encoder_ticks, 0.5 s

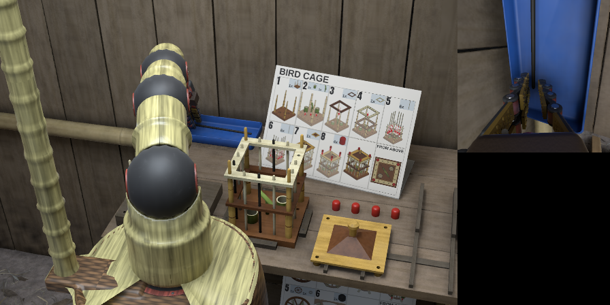R joints -17 83 10 31 -19 31 125, 940 226 29, 46 -4 -89, -88 7 -46, 15. Torso joints 372. Base. Camera -889 -359 1261, 79 20 -58, 22 -97 -4
1858,2989,2164,2402,1832,2400,3473,15,372,0,0,2048

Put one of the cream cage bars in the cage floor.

1861,2846,2218,2518,1855,2397,3454,24,373,0,0,2048
